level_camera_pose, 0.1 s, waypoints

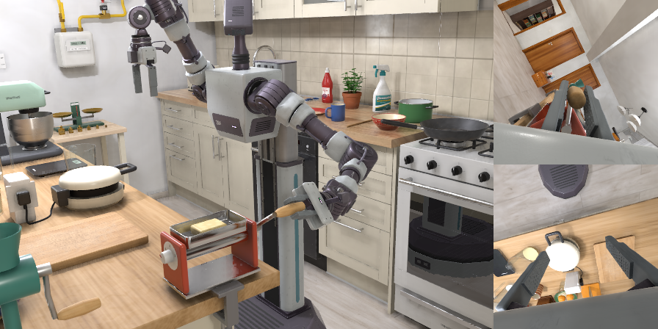R -334 211 1654, 0 100 0, 58 0 -81, 104. L 82 420 1092, -54 -26 -80, -39 -76 51, 26. Camera 582, -1 27 96, 100 4 0
R416553663500600500558500419104 L520605523446474420461424551026

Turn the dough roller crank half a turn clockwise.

R416553664500600500558500419104 L516599528440464429450447569017
